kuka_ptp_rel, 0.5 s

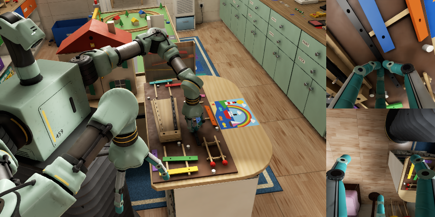R joints 103 36 -77 111 -121 132 120, 427 -148 298, 0 0 -100, 0 100 0, 142, tips 0 -82 147, 71 41 147, -71 41 147. L joints 96 67 -120 107 -117 77 46, 424 400 26, 0 0 -100, 89 45 1, 3, tips 0 14 146, 5 -4 147, -6 -4 146. Torso joints 339. Base. Camera 701 -541 863, -33 74 -59, 93 35 -7

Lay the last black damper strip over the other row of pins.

R: PTP_REL {A1 0.01, A2 0.10, A3 0.11, A4 0.24, A5 0.04, A6 0.03, A7 0.14}
L: PTP_REL {A1 6.18, A2 3.56, A3 0.31, A4 5.24, A5 -0.68, A6 7.12, A7 -1.98}
L: GRIP(2.7)
L: SET_thumb({thumb_x 0.0, thumb_y -4.1, thumb_z -2.8})
L: SET_index({index_x -5.6, index_y 3.3, index_z -4.9})
L: SET_middle({middle_x 5.2, middle_y 3.2, middle_z -4.9})
